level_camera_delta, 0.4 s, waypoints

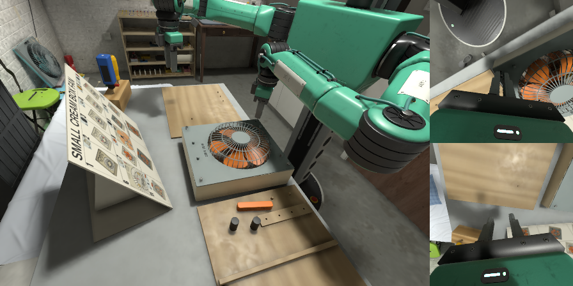R -141 288 743, 0 100 0, 57 0 -82, 35. L 194 390 615, 0 100 0, -38 0 -93, 8. Base. Camera 1302, 5 66 75, 100 -8 0

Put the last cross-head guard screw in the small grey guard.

R501499499 L499511504501500500492 B500500500
